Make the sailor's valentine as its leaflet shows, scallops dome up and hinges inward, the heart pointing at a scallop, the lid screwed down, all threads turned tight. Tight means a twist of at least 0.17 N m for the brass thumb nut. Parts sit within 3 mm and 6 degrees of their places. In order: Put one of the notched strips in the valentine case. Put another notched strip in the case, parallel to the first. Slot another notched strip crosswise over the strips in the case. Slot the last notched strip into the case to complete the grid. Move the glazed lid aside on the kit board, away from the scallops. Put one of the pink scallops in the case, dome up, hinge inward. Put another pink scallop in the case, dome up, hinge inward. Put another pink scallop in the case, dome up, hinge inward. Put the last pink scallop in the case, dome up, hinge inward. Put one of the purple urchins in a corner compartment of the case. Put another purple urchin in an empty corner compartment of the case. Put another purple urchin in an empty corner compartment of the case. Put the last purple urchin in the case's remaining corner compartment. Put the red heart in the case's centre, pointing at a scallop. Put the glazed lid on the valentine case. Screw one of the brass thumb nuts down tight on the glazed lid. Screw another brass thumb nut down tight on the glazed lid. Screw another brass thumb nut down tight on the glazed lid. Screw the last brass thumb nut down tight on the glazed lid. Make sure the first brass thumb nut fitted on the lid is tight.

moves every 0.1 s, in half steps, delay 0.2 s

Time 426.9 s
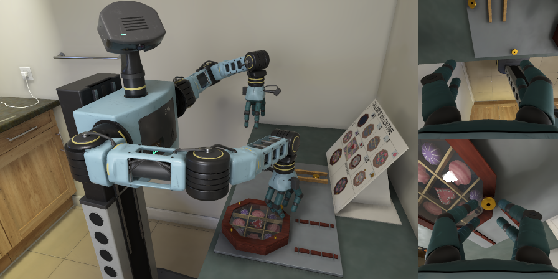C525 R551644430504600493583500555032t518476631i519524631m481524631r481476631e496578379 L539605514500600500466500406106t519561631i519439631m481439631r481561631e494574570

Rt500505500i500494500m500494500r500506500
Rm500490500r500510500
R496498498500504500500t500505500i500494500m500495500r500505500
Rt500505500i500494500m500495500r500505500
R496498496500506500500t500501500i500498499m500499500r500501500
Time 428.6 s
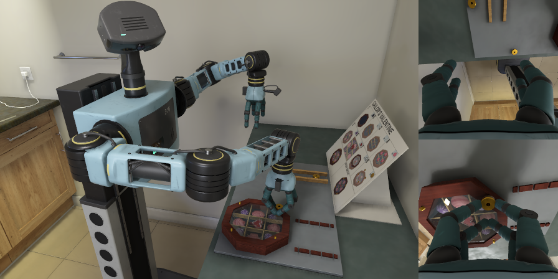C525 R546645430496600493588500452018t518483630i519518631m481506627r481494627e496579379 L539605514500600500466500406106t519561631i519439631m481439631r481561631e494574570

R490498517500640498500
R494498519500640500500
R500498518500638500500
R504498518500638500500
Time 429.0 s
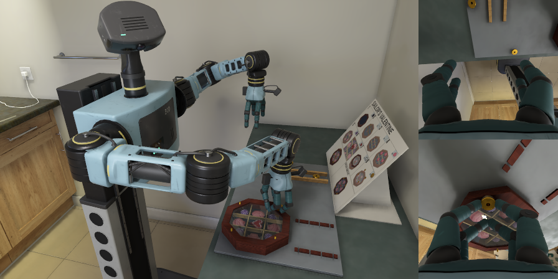C525 R544645433492600498524500403018t518483630i519517631m481506627r481494627e496580379 L539605514500600500466500406106t519561631i519439631m481439631r481561631e494574570

R508498515500638500500
R509498513500638498500
R513498511500640500500e500492500
R515496507500640500500
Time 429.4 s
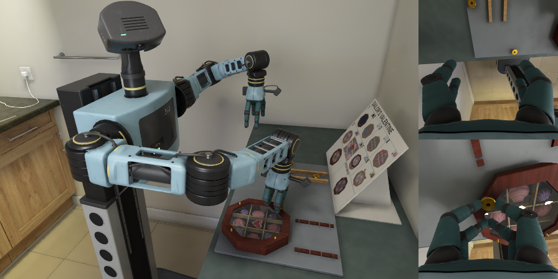C525 R545645436493600505445500417018t518483630i519517631m481506627r481494627e495581379 L539605514500600500466500406106t519561631i519439631m481439631r481561631e494574570

R516496502500640500500
R518496498500638500500
R516498494498638500500
R515498490500638500500
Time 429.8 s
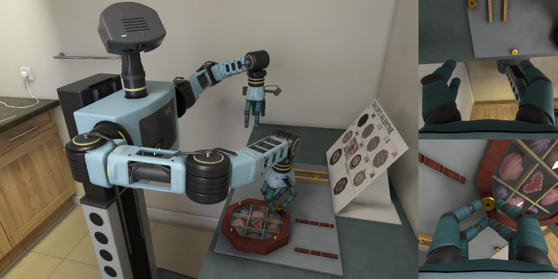C525 R548645438498600509401500485018t518483630i519517631m481506627r481494627e496580379 L539605514500600500466500406106t519561631i519439631m481439631r481561631e494575570

R513496489500638500500
R511496485500638500500
R506496481498640500500
R504496480498640500500
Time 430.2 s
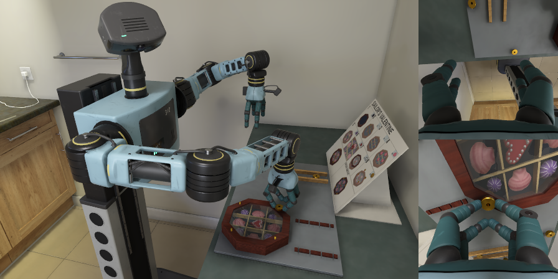C525 R552645437505600507422500562018t518483630i519517631m481506627r481494627e496579379 L539605514500600500466500406106t519561631i519439631m481439631r481561631e494575570

R500496478498640500500
R496496480500630500500
R494496484500592500500
R495498492500548500500
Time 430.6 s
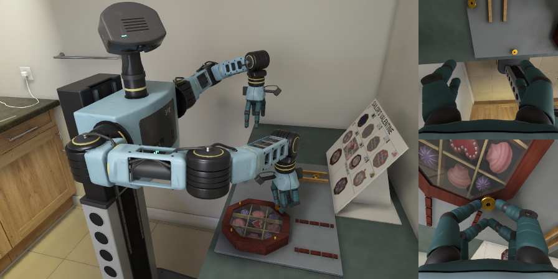C525 R553645434508600500494500600018t518483630i519517631m481506627r481494627e496577379 L539605514500600500466500406106t519561631i519439631m481439631r481561631e494575570

hold
hold
hold
hold
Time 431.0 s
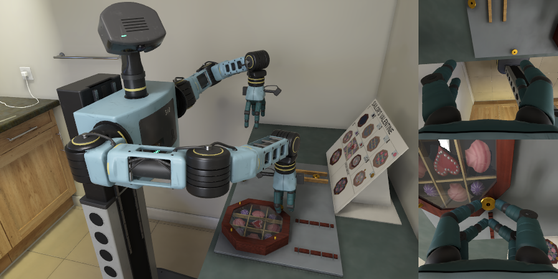C525 R553645432508600497534500594018t518483630i519517631m481506627r481494627e496577379 L539605514500600500466500406106t519561631i519439631m481439631r481561631e494575570

hold
R496496498
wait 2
R496496500500496500500t501511496i499482493m500491496r500509496
R496494502500486500500t500504499i500494498m500497499r500503499
R499496506500452500500t500499500i500501500m500501500r500499500
R499496512500414500500t500497500i500503500m500503500r500497500
R498498516500388500500t500495500i500505500m500505500r500495500
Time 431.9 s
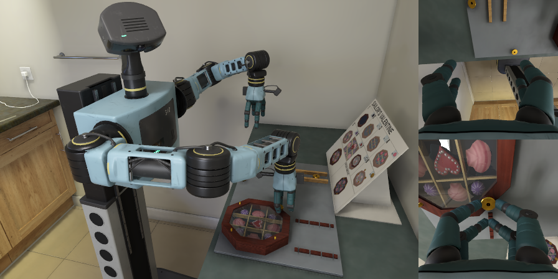C525 R553645432508600497531500595019t518483631i519518631m481506627r481494627e496577379 L539605514500600500466500406106t519561631i519439631m481439631r481561631e494575570

R494498519502376500500t500493500i500506500m500512502r500488502
R492498517502374500500t500496500i500503500m500513503r500487503
R487496515502374500500t500499500m500511503r500489503
R485496512500374498500
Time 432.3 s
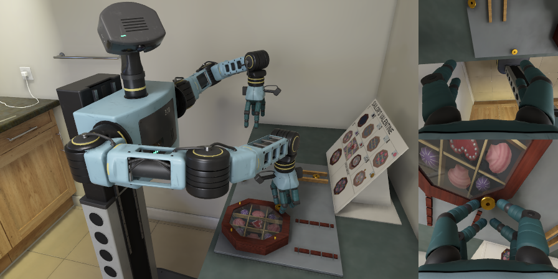C525 R553644435508600502474500597030t518477631i519523631m481512628r481488628e496577379 L539605514500600500466500406106t519561631i519439631m481439631r481561631e494575570

R483496510500374498500m500504501r500496501
R481496508500374500500
R479496506500374500500
R478496502500374500500
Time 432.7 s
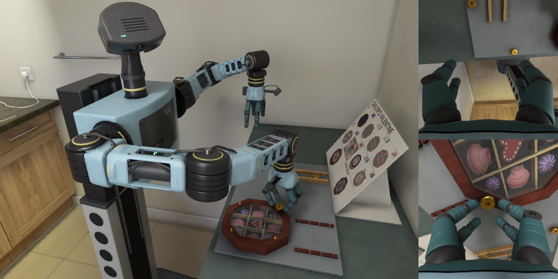C525 R551644438505600507415500553032t518476631i519524631m481522631r481478631e496578379 L539605514500600500466500406106t519561631i519439631m481439631r481561631e494575570

R480496498500374500500
R479496494500376500500
R481496492502376500500
R483496488502374500500
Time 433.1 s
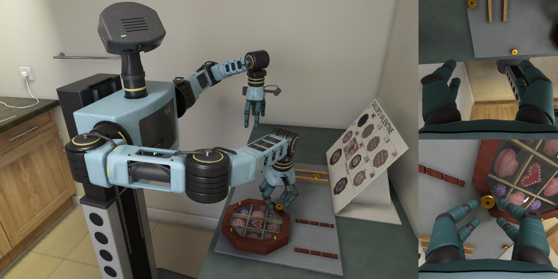C525 R548643438498600508402500480032t518476631i519524631m481523631r481477631e496579379 L539605514500600500466500406106t519561631i519439631m481439631r481561631e494575570

R484496485500380500500
R489496487500416500500
R493496493500456500500
hold
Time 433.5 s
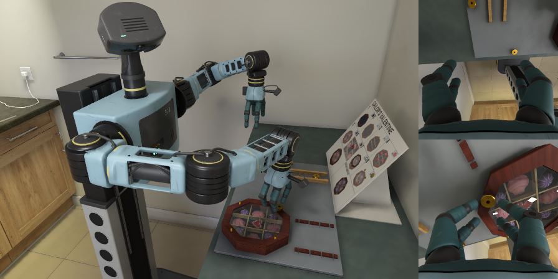C525 R545643436493600505442500419032t518476631i519524631m481523631r481477631e495580379 L539605514500600500466500406106t519561631i519439631m481439631r481561631e494575570

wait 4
R498500498
hold
hold
R498504500t500504500i500494499m500495500r500505500
R498506500
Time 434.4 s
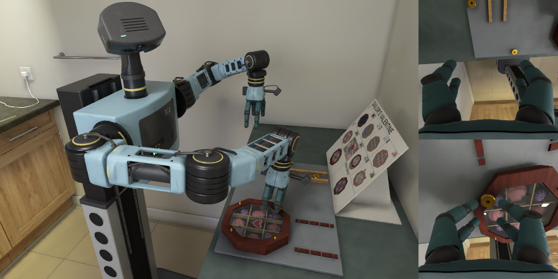C525 R544643436492600504458500409032t518476631i519524631m481523631r481477631e495579379 L539605514500600500466500406106t519561631i519439631m481439631r481561631e494575570

Rt500504500i500494500m500495500r500505500
Rt500504500i500495500m500495500r500505500
Rt500504500i500501500m500495500r500505500
Rt500502500i500501500m500495500r500505500
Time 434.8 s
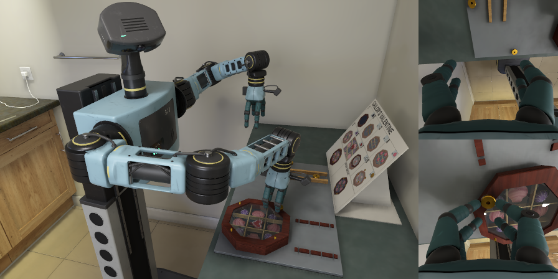C525 R544644436492600504458500409023t518480631i519519631m481519631r481481631e496580379 L539605514500600500466500406106t519561631i519439631m481439631r481561631e494575570

Rt500499500m500495500r500505500
Rm500495500r500505500
Rm500495500r500505500
Rm500495500r500505500
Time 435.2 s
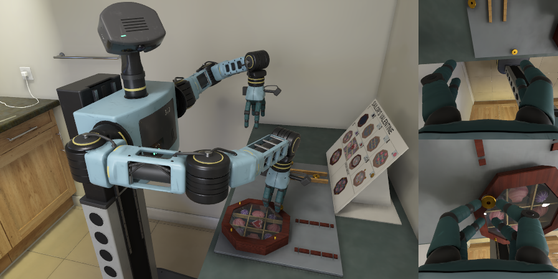C525 R544644436492600504458500409023t518481631i519520631m481513631r481487631e496580379 L539605514500600500466500406106t519561631i519439631m481439631r481561631e494575570

Rm500495500r500505500
Rm500495500r500505500
Rt500512496i500481493m500484492r500516492
Rt500524489i500465481m500469478r500531478
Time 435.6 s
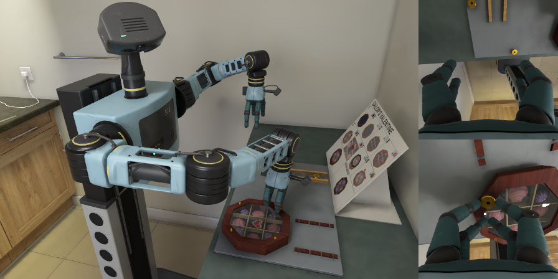C525 R544644436492600504458500409024t518480631i519520631m481507631r481493631e496580379 L539605514500600500466500406106t519561631i519439631m481439631r481561631e494575570

Rt500531482i500456469m500461464r500540464
Rt500524486i500462474m500464469r500536469
Ri500466476m500464468r500537468
Rt500523487i500465475m500463468r500537467
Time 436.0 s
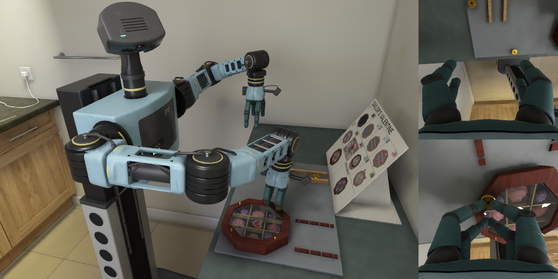C525 R544643436492600504458500409007t518488628i519511628m481504630r481495630e496580379 L539605514500600500466500406106t519561631i519439631m481439631r481561631e494575570

Rt500524486i500464474m500462467r500538466
R498504498
R498506498
R498510498
R498514498
R498518500500506500500
R500518502500530500500
R503518506500558502500
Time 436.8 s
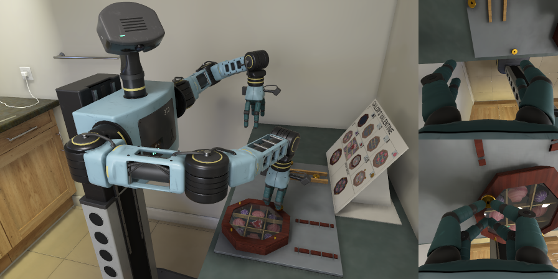C525 R544643436493600503458500409007t518488628i519511628m481504630r481495630e496580379 L538605514500600500466500406106t519561631i519439631m481439631r481561631e494575570

R505518508502578502500
R507518507502586502500
R509518507502588502500
R509518505502588502500
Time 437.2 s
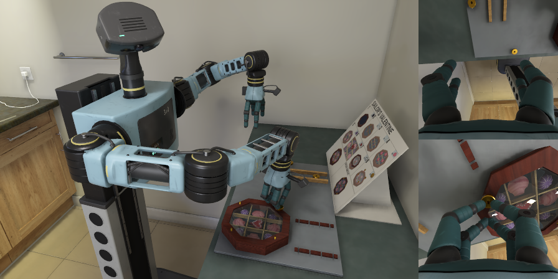C525 R545643437495600505431500428007t518488628i519511628m481504630r481495630e496580379 L538605514500600500466500406106t519561631i519439631m481439631r481561631e494575570

R510518503502588502500
R510518501504588502500
R510518501504588502500
R512518499504588502500
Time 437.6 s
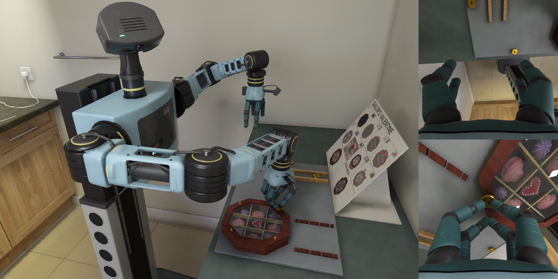C525 R547643438499600507404501471007t518488628i519511628m481504630r481495630e496580379 L538605514500600500466500406106t519561631i519439631m481439631r481561631e494575570

R512518497502590502500
R510518497502586500500
R506518497502560500500
R502518498502532500500
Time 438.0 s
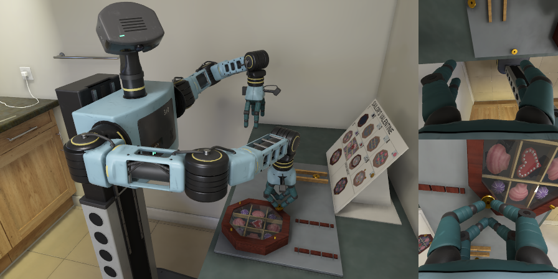C525 R550643438502600507403500523007t517488628i519511628m481504630r481495630e496579380 L538605514500600500466500406106t519561631i519439631m481439631r481561631e494575570

hold
hold
hold
R498510500504494500500t502521488i500467477m500466471r500534471
